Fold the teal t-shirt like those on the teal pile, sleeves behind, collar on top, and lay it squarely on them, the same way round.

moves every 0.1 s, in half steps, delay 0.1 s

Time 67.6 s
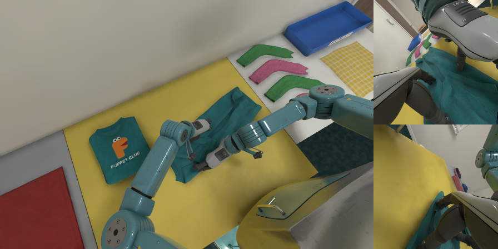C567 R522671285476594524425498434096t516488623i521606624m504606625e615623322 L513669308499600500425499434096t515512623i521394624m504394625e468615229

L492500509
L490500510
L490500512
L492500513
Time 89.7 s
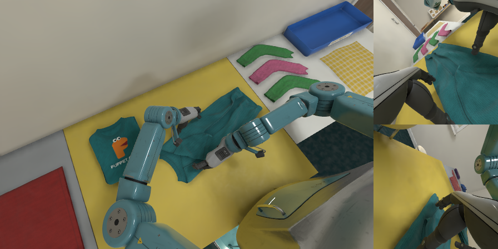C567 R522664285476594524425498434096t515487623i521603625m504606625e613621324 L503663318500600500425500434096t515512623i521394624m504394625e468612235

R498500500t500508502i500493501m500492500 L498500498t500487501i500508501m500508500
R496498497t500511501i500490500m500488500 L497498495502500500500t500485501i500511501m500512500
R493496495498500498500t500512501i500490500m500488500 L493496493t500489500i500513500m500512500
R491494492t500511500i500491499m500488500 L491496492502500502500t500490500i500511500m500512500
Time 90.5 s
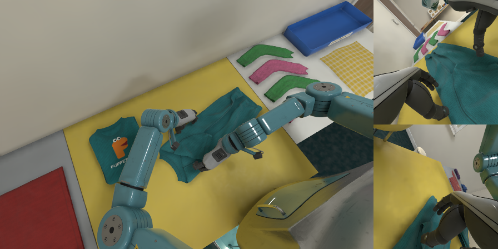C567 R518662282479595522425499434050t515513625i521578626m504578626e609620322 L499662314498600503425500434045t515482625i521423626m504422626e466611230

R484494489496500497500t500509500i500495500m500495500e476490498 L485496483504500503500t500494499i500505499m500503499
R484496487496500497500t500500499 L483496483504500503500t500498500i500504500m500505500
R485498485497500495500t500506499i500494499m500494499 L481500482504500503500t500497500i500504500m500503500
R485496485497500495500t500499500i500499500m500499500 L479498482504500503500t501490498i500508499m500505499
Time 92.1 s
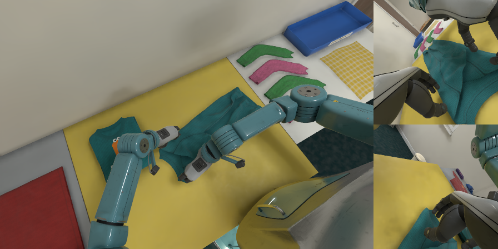C567 R506663271490599512425500434037t515521624i521573625m504573625e592614315 L482663299493599508425500434038t515480624i521427625m504426626e460607212

R493504495498500498500 L488506490
R494504497498500500500 L491504492
R496502497498500500500
hold
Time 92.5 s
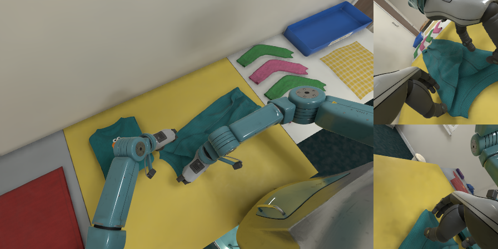C567 R505664270491599510425500434037t515521624i521573625m504573625e590614314 L481664298493599508425500434038t515480624i521427625m504426626e460606210

R500500500 L500500500
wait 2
R500504500 L500504500
R502508500 L500508502
R502512500498500502500 L500514502500500498500
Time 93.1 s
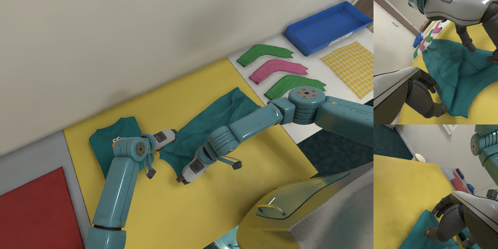C567 R505665270491599510425500434037t515521624i521573625m504573625e591615314 L481665298493599508425500434038t515480624i521427625m504426626e460607210

R502516500 L500516502
R502518498498500502500 L500518502500500498500
R502518498 L500518502500500498500
R502518500499500504500 L500518502500500498500
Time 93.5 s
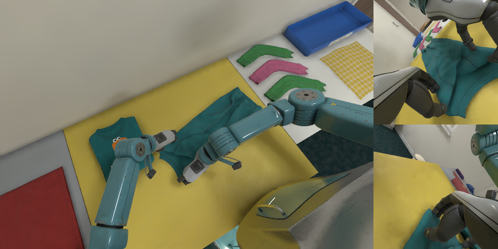C567 R506668270490599509425498434037t515521624i521573625m504573625e592617313 L481668298495600508425502434038t515480624i521427625m504426626e461609211

R502518500 L498516502500500498500
R502514500498500502500 L500514502500500498500
R500510500 L500510500500500498500
L500506500
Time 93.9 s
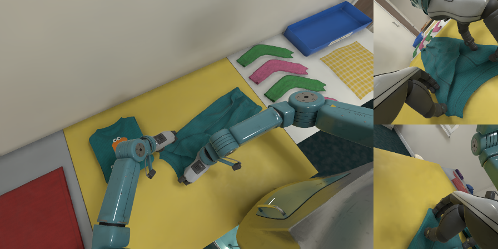C567 R506671270488599508425496434038t515520624i521573625m504573625e593619313 L481671298496600509425503434038t515480624i521427625m504427626e461610211

hold
Li500499500m500500499
Lt501500500
R502506502t500502500i500498500m500498500 Lt501497500i500502500m500503500
Rt500504500i500496500m500496500 L502506502t500495500i500504500m500504500
R505506505i500496500m500496500 L504506503i500504500m500504500
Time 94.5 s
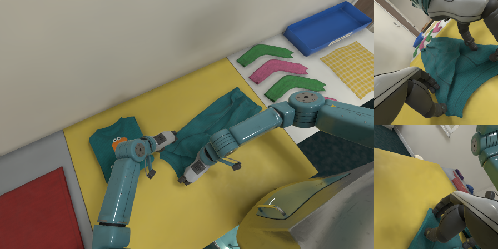C567 R506671270488599508425496434034t514522624i521571625m504571625e593619313 L481671299497600509425503434032t515477624i521429625m504430625e461610211

R505506507t501504500i500496500m500496500 L504506503t500496500i500504500m500505500
R505506507t501504500i500496500m500496500 L505506505t501496500i500504500
R505506507i500496500m500496500 L505506505t501496500i500504500m500504500
R507506507t501502500i500495500m500496500 L505506505t501496500i500504500m500505500
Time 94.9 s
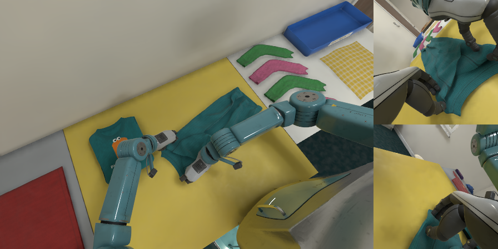C567 R507671271488599508425496434024t515527624i521566625m504566625e594619314 L482671300497600509425503434025t515474624i521434625m504434625e462610212

R507506507t501502501i500495500m500496500 L506506503t500496500i500504500
R507506507t501501501i500495500m500496500 L506506503t500495500i500504500m500505500
R507504507t501501501i500495500m500495500 L505506505t500495500i500504500m500505500
R507506507t500502501i500495500m500495500 L505506505t501494500i500504500m500505500
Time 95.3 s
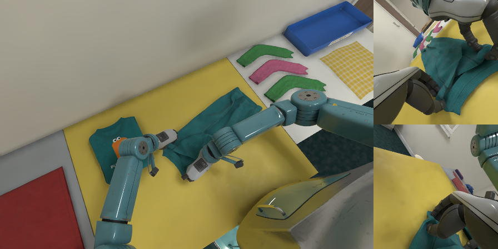C567 R508671272488599508425496434015t515531624i521561626m504562625e596619315 L483671301497600509425503434018t514472625i521438625m504439625e462611213

R507506507t500502501i500494500m500495500 L505506505t501494500i500504501m500505500
R507506507t500503501i500494500m500495500 L506506503t501493500i500504501m500505500
Rt501504500i500493499m500495500 L504508503t501492499i500505500m500505500
Rt501505500i500492499m500494500 Lt501491499i500507500m500506500
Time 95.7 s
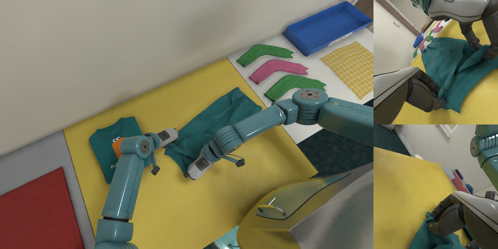C567 R509671273488599508425496434007t514535625i521556626m504557626e597619316 L484671301496600509425503434009t515468625i521443626m504444626e462611214

Rt501506500i500492499m500494499 Lt501497499i500507499m500506499
Rt501502500i500492499m500493499 Li500508498m500507499
Ri500497499m500492499 Lt501495499i500505499m500503499
Rt501509498i499493498m500496498 L498508498t501486497i499508498m500503498
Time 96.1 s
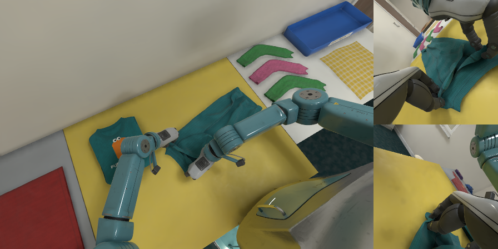C567 R509671273488599508425496434004t514534626i521553626m504552627e597619316 L484671302497600509425503434004t515468625i521448626m504448626e462611214

Rt502518495i499489496m500495496 Lt502479493i499512495m501505496
Rt503525491i498484493m501493495 Lt503475491i498516493m501508496
Rt504526490i498483493m501491495
Lt503475491
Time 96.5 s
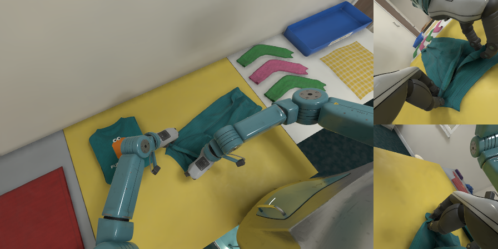C567 R509671273488599508425496434002t513536625i518553626m504554626e597619316 L484671302496600509425503434000t514466625i521451625m505450625e462611214

hold
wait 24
R501506504 L500506500
R503496505500500500500 L502496500
R505486507500500502500 L504486503500500502500
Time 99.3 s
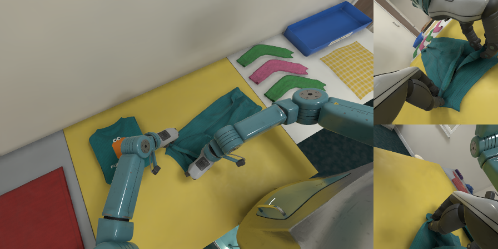C567 R510670273488599508425496434002t513536625i517553626m504553626e597619316 L484670302496600508425503434000t514466625i521451625m505451625e462611214

R507478507497500504500 L507478505
R511474508 L509476508500500502500
R512474510495500503500 L510472510500500502500
R512472512495500503500 L512472512501500504500e493484513
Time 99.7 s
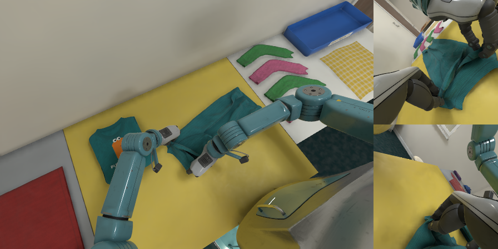C567 R512665275485599505425492434002t513536625i517553626m504553626e600618319 L486664303494599508425501434000t514466625i521451625m505451625e461609215

R514470513495500503500 L516470513501502504500
R517468515495500503500 L517468515499502504500
R521466518495500505500 L521466518499500504500
R525466521495500505500 L523466521499500504500
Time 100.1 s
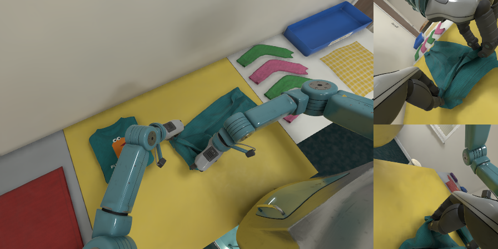C567 R515657279482598502426488434002t513536625i517553626m504553626e605616323 L490658307491599508425499434000t514466625i521451625m505451625e461606219

R526466523495500505500 L527466521499500504500
R528466526495500505500 L530466526501500504500
R532468526495500505500 L532468526501500506500
R535470529495500505500e545484523 L533468529
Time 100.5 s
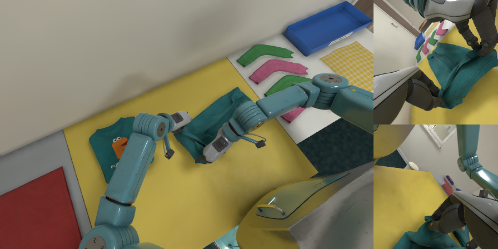C567 R521651283478598499426483435002t513536625i517553626m504553626e613614328 L495651311488599508425496434000t514466625i521451625m505451625e462605225

R537472531495500505500 L535470531499502506500
R536472533493500505500 L536474533499500506500
R538476534493498505500 L540476534501500506500
R540480536493498505500 L540478534501500504500
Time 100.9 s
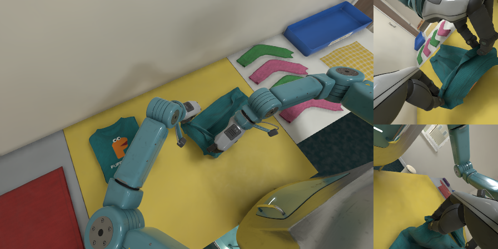C567 R529645291474596494427476435002t513536625i517553626m504553626e624611332 L504645319483598508425493435000t514466625i521451625m505451625e464603235

R542484536495500505500 L540484536501500504500
R542488536495500505500 L540486536499500506500
R540490536495500505500 L542490536499502506500
R540492536495500505500 L540492534501502504500
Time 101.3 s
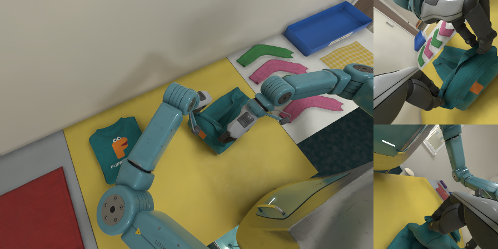C567 R537642298470595491428472436002t513536625i517553626m504553626e636611333 L512642326480598508425490435000t514466625i521451625m505451625e470602246

R540498534495500503500 L538498534501500504500
R538500534495500503500 L538498534501500504500
R535502531495500505500 L537500531501500504500
R533504531495500505500 L533504529501500504500
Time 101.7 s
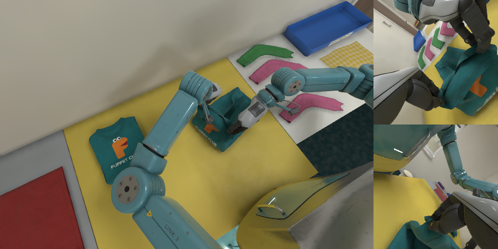C567 R546642305467593487429466438002t513536625i517553626m504553626e647611332 L521642334477597508425488435000t514466625i521451625m505451625e476602254

R529506528495500503500 L530506526499500504500
R528508526495500503500 L528508526499500504500
R526508523495500503500 L524508523501500504500e524492525
R523510519 L523508519
